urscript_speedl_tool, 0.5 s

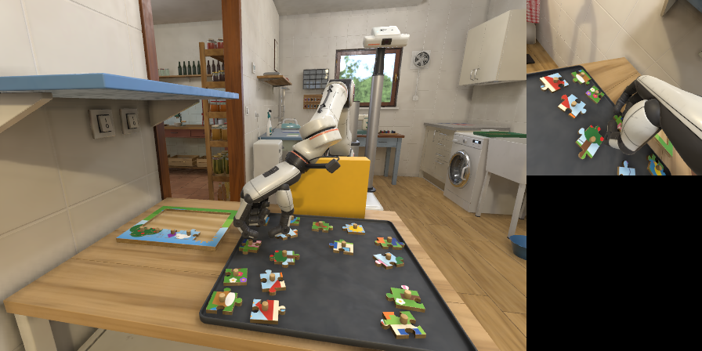R -3 317 581, -6 100 -3, -98 -6 -20, 9, tips 25 45 155, 25 89 157, 9 62 105, -14 57 94, -30 56 84. Base. Camera 377, 0 26 97, 100 1 0

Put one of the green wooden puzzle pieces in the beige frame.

speedl(in_tool([-0.004, -0.104, 0.012, 0.00, -0.04, 1.04]), a=5)
rq_move(238)
set_thumb([0.000, 0.000, 0.000])
set_index([0.000, 0.000, 0.000])
set_middle([0.000, 0.000, 0.000])
set_ring([0.000, 0.000, 0.000])
set_little([0.000, 0.000, 0.000])
set_base([0.000, 0.000, 0.000])
